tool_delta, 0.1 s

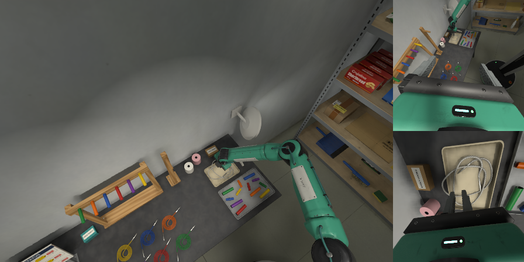R 70 1299 564, -11 98 17, 60 20 -77, 17. L -183 735 -96, 37 61 70, 71 30 -64, 110. Camera 1379, -5 84 54, 100 6 0

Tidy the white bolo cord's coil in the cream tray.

R495467508489500508500 L500500500500500500500
